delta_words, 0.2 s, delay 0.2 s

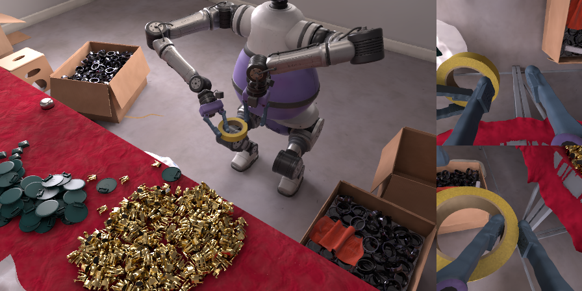R 1 841 960, 40 49 -78, -89 0 -46, 15. L 119 782 963, 1 100 0, 91 -1 -41, 45. Camera 1590, -1 69 73, 100 2 0

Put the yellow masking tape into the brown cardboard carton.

R right 35 down 9 near 3 ccw 4 close 8 L left 3 down 2 away 1 tipaway 0
